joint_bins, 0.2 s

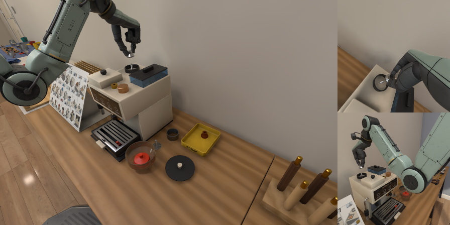R joints 14 20 116 3 -97 -3, 636 -113 1095, 3 -1 -100, 98 -18 3, 6, tips 20 37 149, 21 72 150, 8 54 76, -14 51 68. Torso joints 757. Camera 82 -630 1309, 68 42 -60, 49 -87 -6

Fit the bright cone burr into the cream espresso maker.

126 123 123 129 138 126 0 128 128 128 128 128 128 128 128 128 128 128 128 128
